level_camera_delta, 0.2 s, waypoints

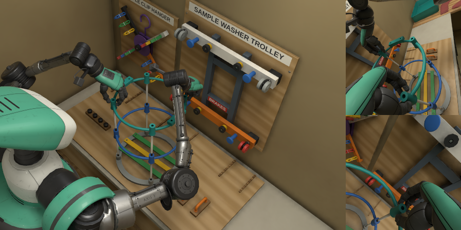R 101 998 975, 0 100 3, 58 -2 82, 16, tips 15 31 124, 23 66 126, 6 60 125, -10 43 56, -22 42 51. L -160 997 949, -1 100 2, -100 -1 9, 18, tips 15 -27 125, 24 -62 125, 5 -60 125, -10 -43 56, -22 -41 51. Base. Camera 2204, 4 75 67, 100 -6 0

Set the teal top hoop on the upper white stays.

R500501500500500500520t500489500i500507499m501515500r500497504l500499503 L500500500500500500518t501509499i500491500m500489500r500502504l500501503 B500500500
